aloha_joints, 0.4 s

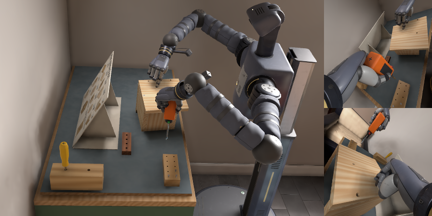R joints 104 45 -100 113 106 -30 -15, 490 -11 212, 18 29 -94, 21 92 32, 0, tips 21 44 80, 17 50 125, 7 43 74, -10 40 66, -22 39 59. L joints 98 84 -71 116 110 -72 0, 437 305 288, 1 -13 -99, -79 60 -9, 30, tips 38 -23 122, 20 -72 126, 5 -62 123, -10 -43 56, -22 -42 51. Torso joints 691. Base. Camera 465 1508 1093, 0 -83 -55, -100 -5 8
[1.717, 1.468, -1.236, 2.029, 1.918, -1.255, 0.004, 0.31, 0.038, -0.023, 0.122, 0.020, -0.072, 0.126, 0.005, -0.062, 0.123, -0.010, -0.043, 0.056, -0.022, -0.042, 0.051, 1.817, 0.789, -1.752, 1.980, 1.844, -0.520, -0.265, 0.00, 0.021, 0.044, 0.080, 0.017, 0.050, 0.125, 0.007, 0.043, 0.074, -0.010, 0.040, 0.066, -0.022, 0.039, 0.059, 0.691, 0.000, 0.000, 0.000]

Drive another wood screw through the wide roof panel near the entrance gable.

[1.632, 1.704, -1.273, 2.010, 2.013, -1.240, -0.289, 0.15, 0.033, -0.053, 0.113, 0.021, -0.054, 0.121, 0.005, -0.053, 0.119, -0.010, -0.043, 0.056, -0.021, -0.041, 0.052, 1.803, 0.785, -1.762, 1.971, 1.841, -0.522, -0.276, 0.00, 0.021, 0.045, 0.080, 0.016, 0.052, 0.125, 0.007, 0.043, 0.074, -0.010, 0.040, 0.066, -0.022, 0.039, 0.059, 0.690, 0.000, 0.000, 0.000]
